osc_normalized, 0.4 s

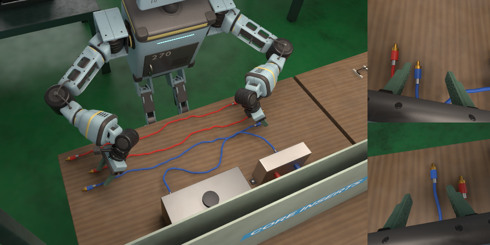R 506 -456 905, 7 -59 -80, -99 -13 0, 64. L 501 294 905, 11 56 -82, 98 -18 1, 64. Base. Camera 1114 -410 2015, -53 26 -81, 40 92 3

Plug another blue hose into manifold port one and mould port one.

[-0.086, -0.124, -0.011, 0.005, 0.001, -0.202, -0.17, -0.085, 0.005, -0.006, -0.007, 0.008, 0.213, -0.17, 0.000, 0.000, 0.000]
